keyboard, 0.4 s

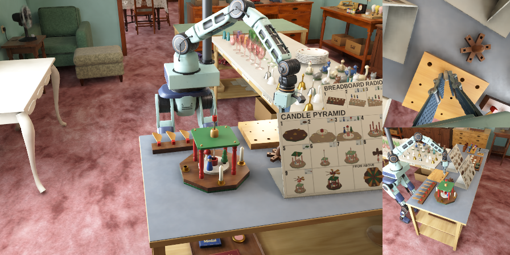R 390 719 1394, 0 100 0, -65 0 -76, 13. Base. Camera 794, -1 45 89, 100 2 0

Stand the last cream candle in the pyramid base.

> r8 x6
